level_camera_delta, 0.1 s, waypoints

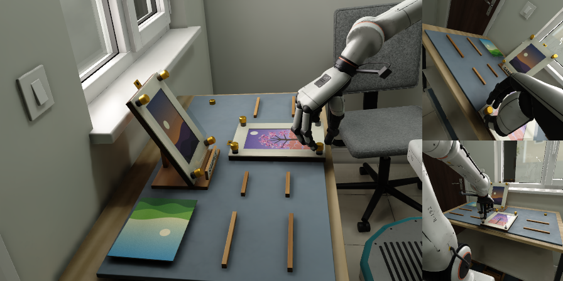R 240 559 1005, 1 100 1, -98 2 -22, 26, tips 21 43 176, 34 90 178, 9 90 178, -14 57 94, -30 55 84. Base. Camera 632, -5 47 88, 99 10 0

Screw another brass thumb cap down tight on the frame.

R499500500499471500501t500501500i500499500m500500500r500500500l500500499 B500500500
